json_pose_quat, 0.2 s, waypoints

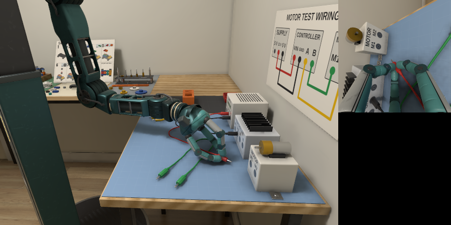R 228 -509 25, 7 -79 -61, -6 61 -79, 6, tips 0 -6 148, 12 7 151, -12 7 151. Base. Camera -210 -781 364, 63 68 -39, 72 -69 -3
{"arm": {"position": [0.228, -0.509, 0.025], "rotation": [0.020, -0.042, 0.897, -0.440], "gripper": 0.006, "thumb": [0.000, -0.006, 0.148], "index": [0.012, 0.007, 0.151], "middle": [-0.012, 0.007, 0.151]}, "base": [0.000, 0.000, 0.000]}

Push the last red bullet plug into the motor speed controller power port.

{"arm": {"position": [0.232, -0.504, 0.036], "rotation": [0.030, -0.076, 0.889, -0.450], "gripper": 0.000, "thumb": [0.000, -0.003, 0.146], "index": [-0.002, -0.001, 0.142], "middle": [0.002, -0.001, 0.143]}}
